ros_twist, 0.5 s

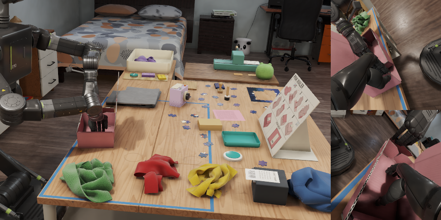R 503 -123 755, 6 3 -100, -21 98 1, 91, tips 14 -7 124, 21 99 125, 6 99 124, -13 100 122, -27 98 105. L 410 30 816, -6 21 -98, -25 94 21, 0, tips 16 -35 122, 21 -46 124, 3 -47 124, -12 -48 122, -28 -49 109. Base. Camera 1050 -1658 1523, -14 92 -37, 98 17 4

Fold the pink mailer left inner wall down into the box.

right_twist: {linear: {x: 0.000, y: -0.002, z: 0.000}, angular: {x: 0.00, y: 0.00, z: 0.00}}
right_gripper: {position: 0.088}
right_thumb: {thumb_x: 0.000, thumb_y: 0.000, thumb_z: 0.000}
right_index: {index_x: 0.000, index_y: 0.000, index_z: 0.000}
right_middle: {middle_x: 0.000, middle_y: 0.000, middle_z: 0.000}
right_ring: {ring_x: 0.000, ring_y: 0.000, ring_z: 0.000}
right_little: {little_x: 0.000, little_y: 0.000, little_z: 0.000}
left_twist: {linear: {x: 0.017, y: -0.069, z: 0.079}, angular: {x: -0.04, y: -0.01, z: 0.01}}
left_gripper: {position: 0.000}
left_thumb: {thumb_x: 0.000, thumb_y: 0.003, thumb_z: 0.001}
left_index: {index_x: 0.000, index_y: 0.000, index_z: 0.000}
left_middle: {middle_x: 0.000, middle_y: 0.003, middle_z: -0.002}
left_ring: {ring_x: 0.000, ring_y: 0.000, ring_z: 0.000}
left_little: {little_x: 0.000, little_y: 0.000, little_z: 0.000}
cmd_vel: {linear: {x: 0.000, y: 0.000}, angular: {z: 0.000}}
